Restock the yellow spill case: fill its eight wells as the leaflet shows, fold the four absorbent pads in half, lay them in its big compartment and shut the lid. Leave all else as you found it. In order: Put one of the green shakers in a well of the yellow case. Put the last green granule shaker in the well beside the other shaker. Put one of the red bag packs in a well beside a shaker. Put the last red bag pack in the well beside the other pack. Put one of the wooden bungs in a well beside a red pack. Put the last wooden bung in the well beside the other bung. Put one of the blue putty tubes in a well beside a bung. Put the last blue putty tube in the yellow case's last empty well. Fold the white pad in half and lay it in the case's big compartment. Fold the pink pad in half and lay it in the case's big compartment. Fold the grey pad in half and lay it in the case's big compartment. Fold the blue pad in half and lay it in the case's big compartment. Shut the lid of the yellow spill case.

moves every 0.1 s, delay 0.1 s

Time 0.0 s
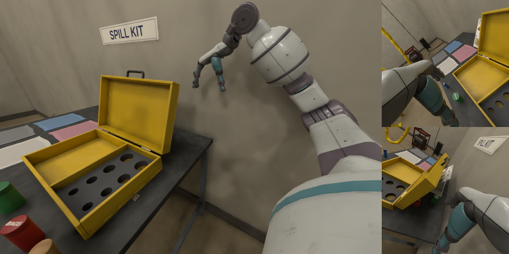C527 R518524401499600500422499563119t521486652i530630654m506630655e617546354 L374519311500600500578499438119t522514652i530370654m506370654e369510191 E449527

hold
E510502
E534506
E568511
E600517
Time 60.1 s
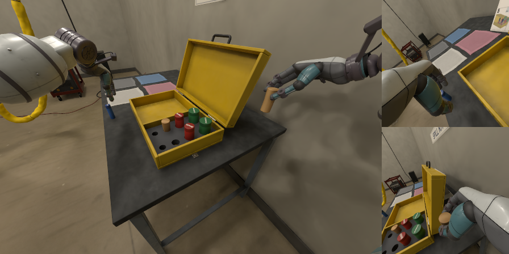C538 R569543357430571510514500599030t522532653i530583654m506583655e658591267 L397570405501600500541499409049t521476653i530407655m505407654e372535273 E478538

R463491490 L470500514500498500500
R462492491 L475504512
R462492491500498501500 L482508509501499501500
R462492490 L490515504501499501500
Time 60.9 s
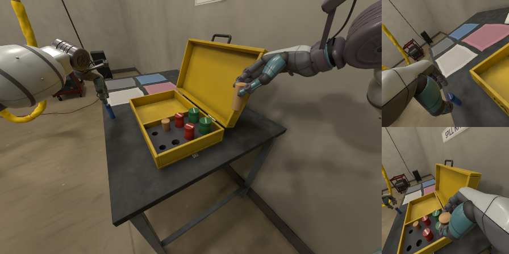C538 R537537350430571507510500600030t522532653i530583654m506583655e664562279 L383578411501600500544500410049t521476653i530407655m505407654e374538275 E478538

R462507502500488501500
R462509502500487501500
R462509502500486501500 L500500500
R461509503500487501500
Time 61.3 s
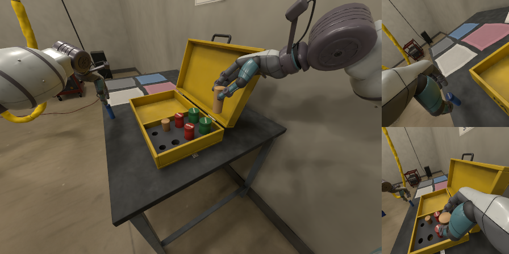C538 R521540349430571495492500600030t522532653i530583654m506583655e664538283 L383579411500600500544500410049t521476653i530407655m505407654e374539275 E478538

R461509504500487501500
R461509503500487501500
R463510504500488502500
R466513504500488502500
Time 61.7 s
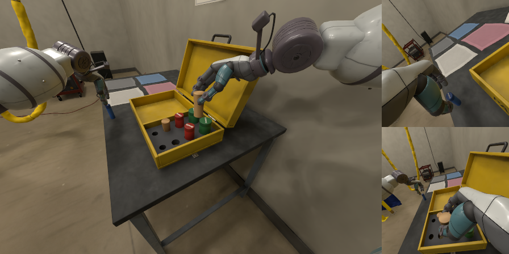C538 R505544349433571481473501596030t522532653i530583654m506583655e657508289 L383579411500600500544500410049t521476653i530407655m505407654e374539275 E478538

R470516505500489501500
R473518506501490501500
R474520505501490501500
R476521505500490501500
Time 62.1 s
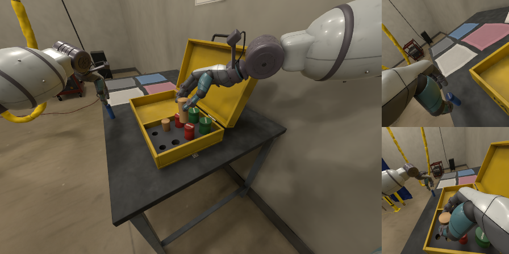C538 R492551350436571471458500591030t522532653i530583654m506583655e645494299 L383579411500600500544500410049t521476653i530407655m505407654e374539275 E478538

R479521505500491501500
R486523504500494501500
R494524503
R499525501
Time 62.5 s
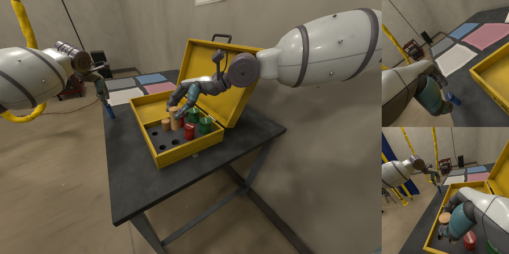C538 R484561351440571463448501586030t522532653i530583654m506583655e636495309 L383579411500600500544500410049t521476653i530407655m505407654e374539274 E478538

R500525500
R500526500 L500500500
R500525500t503522494
R500521500
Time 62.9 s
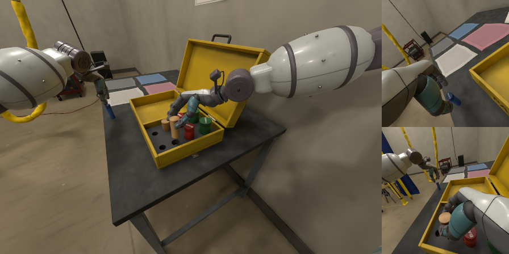C538 R484571351439571463449500586030t522532653i530583654m506583655e633496313 L383579411500600500544500410049t521476653i530407655m505407654e374539275 E478538

R501514500
R501506500
hold
hold
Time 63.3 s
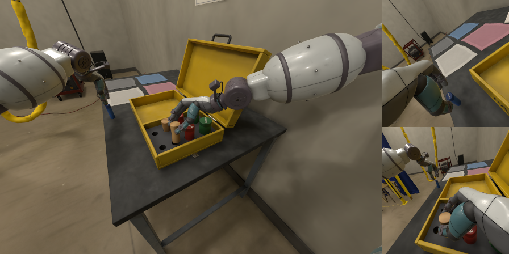C538 R484576351439571463449500586030t523532653i530583654m506582655e630494314 L383579411500600500544500410049t521476653i530407655m505407654e374539275 E478538

hold
R499501500501500500500e502506501 L501504500
R499502500502500500500e502507501 L501508500e499500499
R499503500502500500500e503506501 L502512501
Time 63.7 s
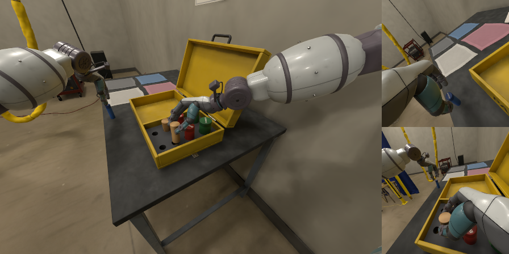C538 R484577351439571464449499586030t523532653i530583654m506582655e631495314 L384580411500600500544500410049t521476653i530407655m505407654e374539275 E478538

R498502500503500500500e501506502 L502512501
R498503500503500500500e504510502 L501513500
R498503500503500500500 L500513500
R499503500502500500500 L500512500
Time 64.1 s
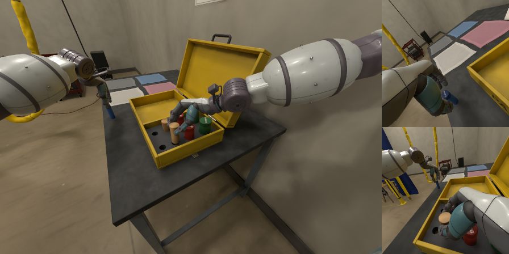C538 R483578351440572467448496586030t523532653i530583654m506582655e631498315 L384585411500600500544500410049t521476653i530407655m505407654e374540275 E478538

R499502500502500500500 L501509500
L500505500
hold
hold
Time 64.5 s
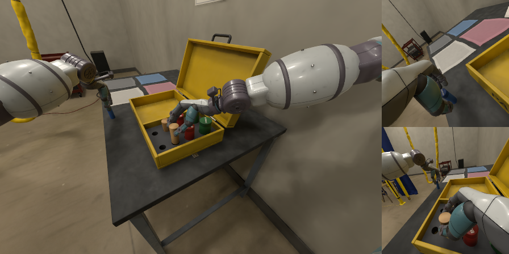C538 R483579351440573469448494586030t523532653i530583654m506582655e633502316 L384588412500600500544500410049t521476653i530407655m505407654e374543274 E478538

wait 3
R500501500
R500504500
R500506501
R500506501t501522495
